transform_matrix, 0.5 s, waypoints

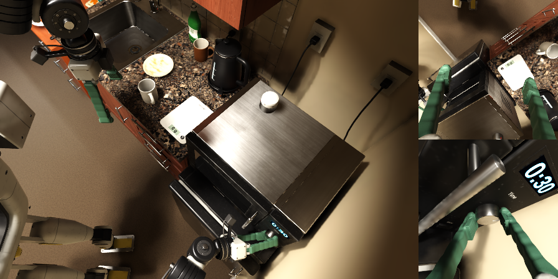R 837 41 1006, 91 19 -36, 41 -41 82, 39. L 373 351 1378, 0 0 -100, 0 100 0, 124. Camera 629 -47 1912, 1 46 -89, 100 0 1
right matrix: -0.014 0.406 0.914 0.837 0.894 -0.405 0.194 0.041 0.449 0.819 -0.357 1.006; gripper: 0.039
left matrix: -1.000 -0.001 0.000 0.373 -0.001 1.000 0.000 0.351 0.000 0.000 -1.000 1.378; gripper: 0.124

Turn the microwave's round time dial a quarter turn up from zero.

right matrix: 0.134 0.595 0.793 0.837 0.740 -0.592 0.320 0.041 0.660 0.543 -0.519 1.004; gripper: 0.000
